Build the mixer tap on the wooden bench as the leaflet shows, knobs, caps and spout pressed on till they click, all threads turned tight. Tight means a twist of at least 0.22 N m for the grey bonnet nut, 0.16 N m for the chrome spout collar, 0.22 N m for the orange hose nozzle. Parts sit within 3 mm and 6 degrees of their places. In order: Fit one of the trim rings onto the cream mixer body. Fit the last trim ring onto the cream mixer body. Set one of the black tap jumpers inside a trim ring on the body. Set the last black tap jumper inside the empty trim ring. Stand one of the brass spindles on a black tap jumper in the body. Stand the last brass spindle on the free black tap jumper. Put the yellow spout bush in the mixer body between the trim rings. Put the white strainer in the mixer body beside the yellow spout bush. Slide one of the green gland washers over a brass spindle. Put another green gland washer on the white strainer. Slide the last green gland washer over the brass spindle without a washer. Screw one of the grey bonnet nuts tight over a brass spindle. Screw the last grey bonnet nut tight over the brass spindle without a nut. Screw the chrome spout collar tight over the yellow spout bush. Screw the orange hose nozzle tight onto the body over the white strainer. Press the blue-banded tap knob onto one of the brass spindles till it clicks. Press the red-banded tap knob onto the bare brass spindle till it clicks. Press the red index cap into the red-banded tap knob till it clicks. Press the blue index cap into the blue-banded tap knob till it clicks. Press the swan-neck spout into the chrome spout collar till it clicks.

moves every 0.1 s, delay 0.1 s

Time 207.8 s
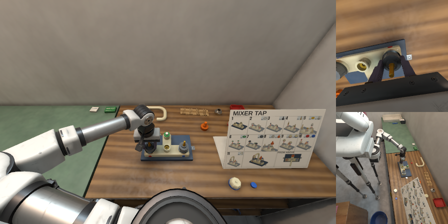C545 R475642331501600501400501507044e415562266 E511545

R499500499501558501500
R499500499501558501500e499503498
R499500499501558501500
R499500499501559501500
R499500499501559501500
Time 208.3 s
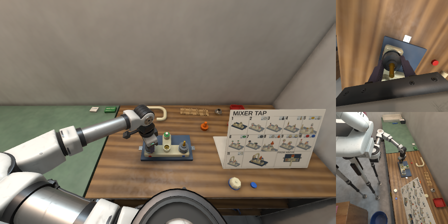C545 R475642331501600500468500595044e415563267 E511545

R499499499501558501500
R499499500501558500500
R499499500501558500500e498503496
R499499500501558500500
R499499500501559500500
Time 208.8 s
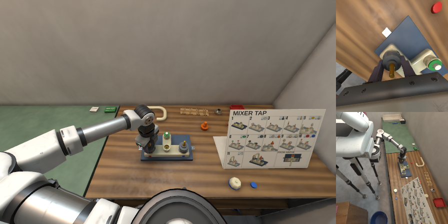C545 R475642331500600500559500581044e415563267 E511545

R499499500501559500500
R499499500501554500500
R499499500501535500500
R499499500500517500500
hold
